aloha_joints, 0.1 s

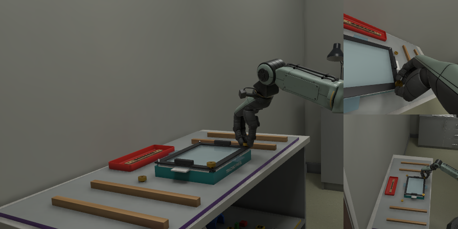R joints 42 10 96 -10 -70 16, 496 -400 79, 0 0 -100, 54 -84 0, 15, tips 19 39 148, 31 74 149, 8 73 149, -14 52 68. Torso joints 709. Base. Camera 451 879 370, 22 -96 -15, -97 -22 -6
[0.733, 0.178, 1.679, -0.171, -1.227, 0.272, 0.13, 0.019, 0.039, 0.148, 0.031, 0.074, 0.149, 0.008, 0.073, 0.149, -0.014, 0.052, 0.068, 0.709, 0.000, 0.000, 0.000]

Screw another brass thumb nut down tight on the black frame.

[0.656, 0.202, 1.647, -0.369, -1.309, 0.612, 0.01, 0.023, 0.055, 0.143, 0.030, 0.067, 0.147, 0.008, 0.067, 0.147, -0.014, 0.052, 0.068, 0.709, 0.000, 0.000, 0.000]
